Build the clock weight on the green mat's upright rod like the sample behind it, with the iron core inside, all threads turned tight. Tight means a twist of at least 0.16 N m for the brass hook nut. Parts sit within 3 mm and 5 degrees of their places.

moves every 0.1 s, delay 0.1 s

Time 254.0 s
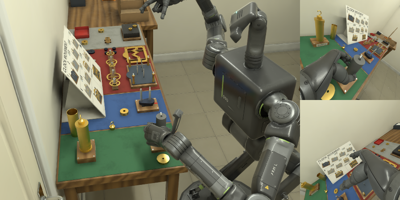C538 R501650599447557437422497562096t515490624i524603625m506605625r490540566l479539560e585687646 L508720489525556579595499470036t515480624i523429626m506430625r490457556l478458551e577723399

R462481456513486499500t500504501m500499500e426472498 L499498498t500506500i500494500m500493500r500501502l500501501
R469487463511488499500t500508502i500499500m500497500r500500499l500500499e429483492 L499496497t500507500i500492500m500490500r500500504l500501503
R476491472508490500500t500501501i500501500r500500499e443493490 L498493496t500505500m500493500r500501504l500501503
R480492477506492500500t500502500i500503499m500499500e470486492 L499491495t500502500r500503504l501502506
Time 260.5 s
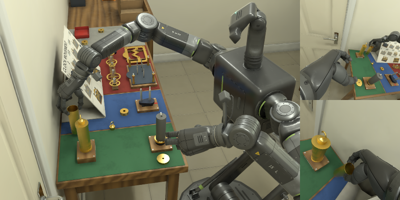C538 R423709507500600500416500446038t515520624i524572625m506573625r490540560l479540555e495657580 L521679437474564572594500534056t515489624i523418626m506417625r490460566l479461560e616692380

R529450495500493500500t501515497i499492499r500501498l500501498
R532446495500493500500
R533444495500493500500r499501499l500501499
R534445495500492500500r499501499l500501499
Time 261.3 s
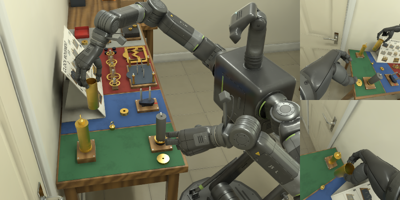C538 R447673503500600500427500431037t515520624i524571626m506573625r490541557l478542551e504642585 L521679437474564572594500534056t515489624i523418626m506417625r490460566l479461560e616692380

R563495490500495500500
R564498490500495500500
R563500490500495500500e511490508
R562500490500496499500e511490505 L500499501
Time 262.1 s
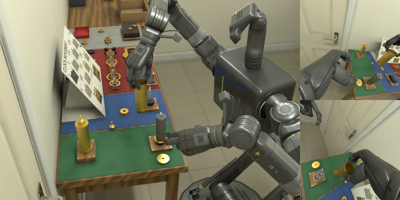C538 R494670494500600500436500423037t515520624i524571626m506573625r490542556l478542551e514632591 L521679437474564572594500534056t515489624i523418626m506417625r490460566l479461560e616692380

R530499496
R520500498
R513501499
R510503499
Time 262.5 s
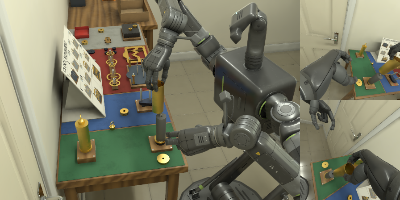C538 R507670491499600500438500421037t515520624i524571626m506573625r490542556l478542551e518628590 L521679437474564572594500534056t515489624i523418626m506417625r490460566l479461560e616692380

R506506500
R503508500
R501509501
R499508501
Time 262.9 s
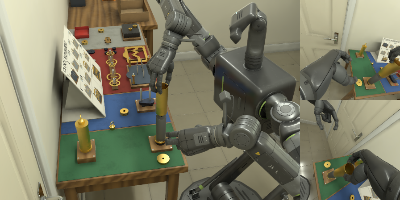C538 R510672491500600500438500421037t515520624i524571626m506573625r490542556l478542551e518627589 L521679437474564572594500534056t515489624i523418626m506417625r490460566l479461560e616692380

R499506502e495504501
hold
hold
hold
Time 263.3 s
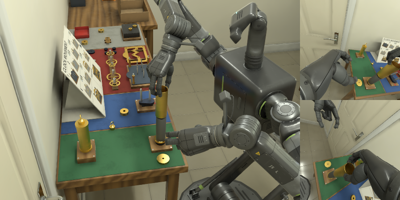C538 R509675491500600500438500421037t515520624i524571626m506573625r490542556l478542551e517628589 L521679437474564572594500534056t515489624i523418626m506417625r490460566l479461560e616692380

R501499501
hold
hold
hold
R500500501499500500500
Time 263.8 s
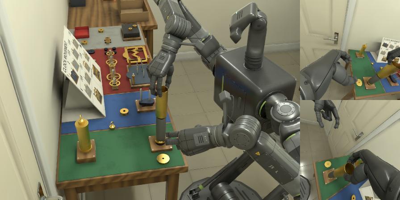C538 R510675491500600500438500421037t515520624i524571626m506573625r490542556l478542551e517628589 L521679437474564572594500534056t515489624i523418626m506417625r490460566l479461560e616692380

R500502501498500499500
hold
R500502502
R500502502
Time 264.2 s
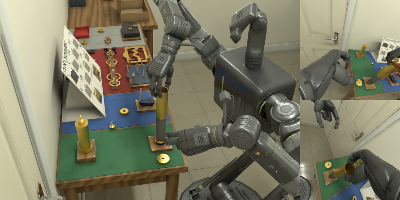C538 R510676491501600499438499421037t515520624i524571626m506573625r490542556l478542551e517629590 L521679437474564572594500534056t515489624i523418626m506417625r490460566l479461560e616692380

R500504502t502515497m499492498r500501500
R500504501
R500504501
R500503501
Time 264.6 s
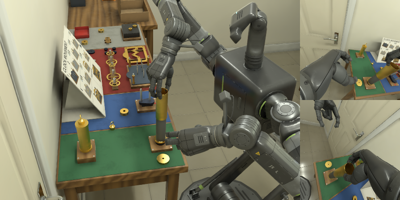C538 R510678491501600499438499421037t516520624i523571626m506573625r490543556l478542551e516629590 L521679437474564572594500534056t515489624i523418626m506417625r490460566l479461560e616692380

hold
R500500501
hold
hold
hold
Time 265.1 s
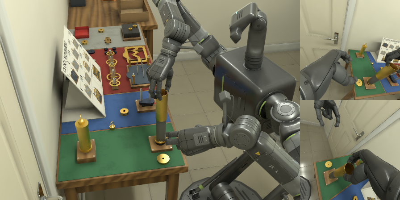C538 R509679491501600499438499421037t516520625i523571626m506573625r490543556l478542551e516629590 L521679437474564572594500534056t515489624i523418626m506417625r490460566l479461560e616692380

hold
R500505502
R500511502
R500521502
R500526501
R500532501
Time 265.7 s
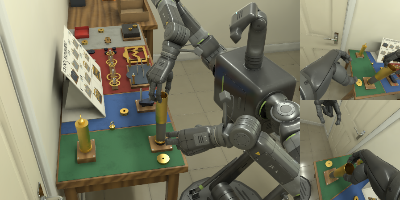C538 R509683491501600499438499421037t516520625i523571626m506573625r490543556l478542551e516630590 L521679437474564572594500534056t515489624i523418626m506417625r490460566l479461560e616692380

R500532501500500501500t500515497e491507495
R500533502e490509494
R500530502e487513495
R500524501e487514495
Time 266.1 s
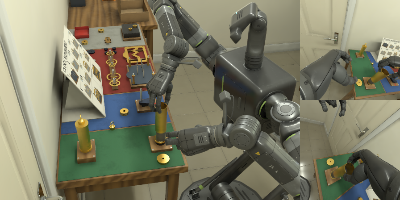C538 R509696491500600499438499421037t516520624i523571626m506573625r490543556l478542551e512632588 L521679437474564572594500534056t515489624i523418626m506417625r490460566l479461560e616692380

R500515501e488512497
R500508501e493507498
hold
hold
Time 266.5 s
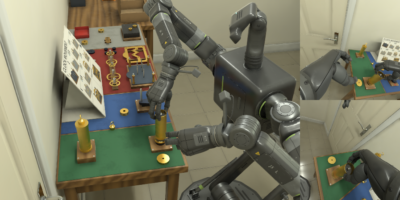C538 R509703491500600499438499421037t515520624i523571626m506573625r490543556l478542551e508637587 L521679437474564572594500534056t515489624i523418626m506417625r490460566l479461560e616692380

R500499501
hold
hold
hold
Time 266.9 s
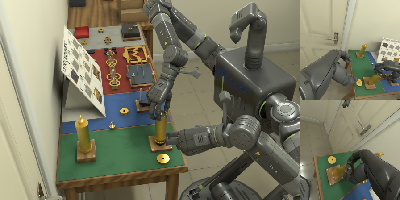C538 R509704491500600499438499421037t515520624i523571626m506573625r490543556l478542551e508637587 L521679437474564572594500534056t515489624i523418626m506417625r490460566l479461560e616692380

hold
hold
R500499502
hold
hold
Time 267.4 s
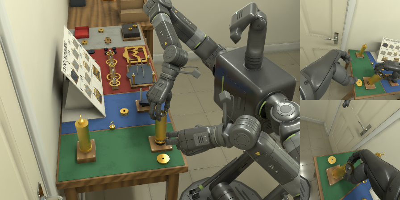C538 R509704491500600499438499421037t516520624i523571626m506573625r490543556l478542551e508637587 L521679437474564572594500534056t515489624i523418626m506417625r490460566l479461560e616692380

R500501501500500501500
R500502501500500502500t499515497i500492498
R500503501
R500501501
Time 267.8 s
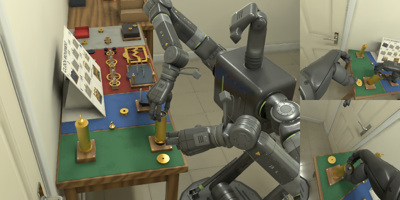C538 R509705491498600499438498421037t515520624i524571626m506573625r490543556l478542551e508637586 L521679437474564572594500534056t515489624i523418626m506417625r490460566l479461560e616692380

R500502501
R500502501
R500503501
hold
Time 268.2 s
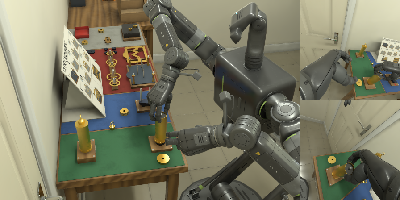C538 R509705491498600499438498421037t514520624i524571625m506573625r490543556l478542551e508637586 L521679437474564572594500534056t515489624i523418626m506417625r490460566l479461560e616692380

R500502502
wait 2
R500500501t502515497
R500498501501500500500
R500496501
R500495501
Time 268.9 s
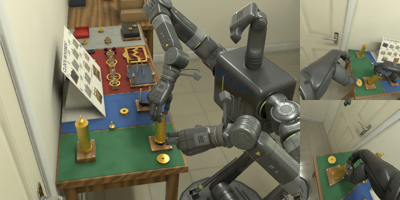C538 R509705491498600499438498421037t515520624i524571625m506573625r490543556l478542551e508637585 L521679437474564572594500534056t515489624i523418626m506417625r490460566l479461560e616692380

R500495501500500501500
hold
hold
R500498501
